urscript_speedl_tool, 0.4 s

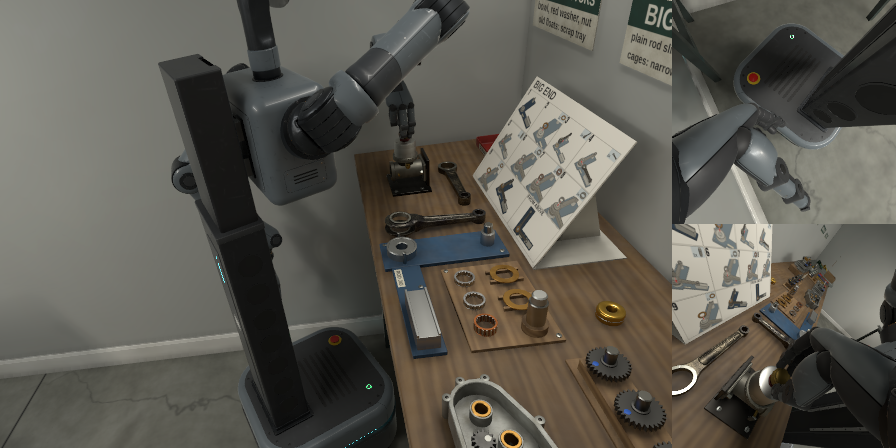R 127 479 1163, 0 100 -1, 14 -1 -99, 21, tips 17 28 123, 25 66 125, 6 65 124, -14 43 56. L -389 1032 1172, -64 66 -40, -74 -67 8, 96, tips 17 13 122, 29 -106 123, 6 -107 125, -18 -107 121. Base. Camera 1501, -6 54 84, 99 12 0

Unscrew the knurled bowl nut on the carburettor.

speedl(in_tool([-0.001, 0.000, -0.002, 0.01, -0.01, -2.04]), a=5) # right
rq_move(238) # right
set_thumb([0.000, 0.000, 0.000]) # right
set_index([0.000, 0.000, 0.000]) # right
set_middle([0.000, 0.000, 0.000]) # right
set_ring([0.000, 0.000, 0.000]) # right
speedl(in_tool([0.000, 0.000, 0.000, 0.00, 0.00, 0.00]), a=5) # left
rq_move(0) # left
set_thumb([0.000, 0.000, 0.000]) # left
set_index([0.000, 0.000, 0.000]) # left
set_middle([0.000, 0.000, 0.000]) # left
set_ring([0.000, 0.000, 0.000]) # left
set_base([0.000, 0.000, 0.000])
